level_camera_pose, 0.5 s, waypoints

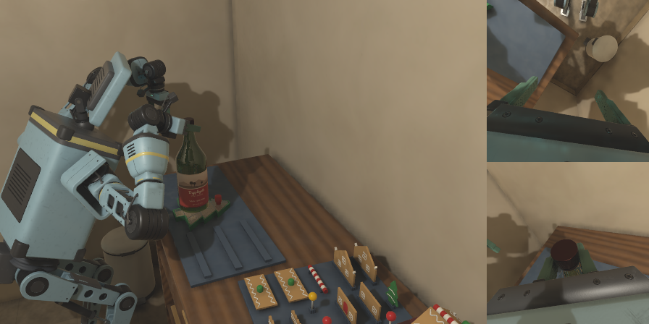R -188 513 1344, 58 42 70, 77 0 -64, 35. L -371 610 1715, 0 100 0, -65 0 76, 110. Base. Camera 855, -1 43 90, 100 3 0
R453628586558542570577500436035 L407652679500600500435500576110 B500500500

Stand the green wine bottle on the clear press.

R453631586558542570577500436022
